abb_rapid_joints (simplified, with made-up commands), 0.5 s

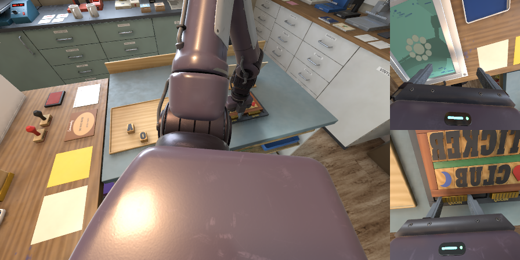R joints 2 134 -120 117 20 19 -36, -74 -558 890, 0 0 -100, -93 -37 0, 59. L joints 121 18 -115 90 -76 29 159, 507 69 1038, 0 0 -100, 0 -100 0, 110. Torso joints 721. Base. Head -85 53. Camera 59 -78 1423, 5 -59 -80, -100 -9 0
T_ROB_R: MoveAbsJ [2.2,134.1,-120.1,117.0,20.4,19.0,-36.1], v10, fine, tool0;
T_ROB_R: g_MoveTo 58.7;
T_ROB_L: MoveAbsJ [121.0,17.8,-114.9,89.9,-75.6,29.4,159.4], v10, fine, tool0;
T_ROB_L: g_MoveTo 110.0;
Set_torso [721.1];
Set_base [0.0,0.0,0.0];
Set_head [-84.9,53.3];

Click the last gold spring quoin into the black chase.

T_ROB_R: MoveAbsJ [2.7,133.7,-120.7,116.3,21.0,19.5,-36.1], v10, fine, tool0;
T_ROB_R: g_MoveTo 73.7;
T_ROB_L: MoveAbsJ [120.9,17.7,-114.9,89.9,-75.5,29.3,159.5], v10, fine, tool0;
Set_base [0.0,0.1,0.0];
Set_head [-84.8,53.3];
